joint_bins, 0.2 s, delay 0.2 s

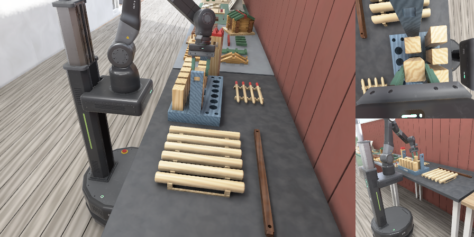R joints -12 21 109 -18 54 -66, 429 -44 1003, -1 -25 -97, -100 2 0, 50. Torso joints 477. Base. Camera 487 -1086 1454, -12 82 -56, 99 15 1

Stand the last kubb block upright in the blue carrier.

128 132 130 126 122 131 92 128 128 128 128
